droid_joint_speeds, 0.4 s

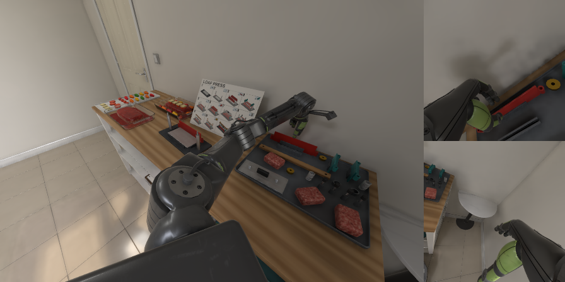R joints 155 72 -91 123 -68 107 -126, 281 -286 365, 0 0 -100, 100 0 0, 96, tips 15 -12 123, 21 106 124, 4 106 125, -13 107 122, -28 104 102. L joints 71 44 -41 52 39 -74 25, 650 503 91, -1 2 -100, -87 -49 0, 22, tips 15 -28 124, 24 -65 125, 6 -66 125, -10 -41 66, -21 -39 59. Torso joints 396. Base. Head 71 37. Camera 50 82 499, 26 75 -61, 94 -33 0

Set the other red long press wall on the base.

[0.00, 0.00, 0.00, 0.00, 0.00, 0.00, 0.00, 0.00, 0.000, 0.000, 0.000, 0.000, 0.000, 0.000, 0.000, 0.000, 0.000, 0.000, 0.000, 0.000, 0.000, 0.000, 0.000, -0.08, -0.01, 0.00, 0.00, -0.02, 0.06, 0.05, 0.78, 0.000, -0.005, 0.000, 0.000, 0.007, 0.000, 0.000, 0.005, 0.000, 0.000, 0.000, 0.000, 0.000, 0.000, 0.000, 0.000, 0.000, 0.000, 0.000, 0.00, 0.00]
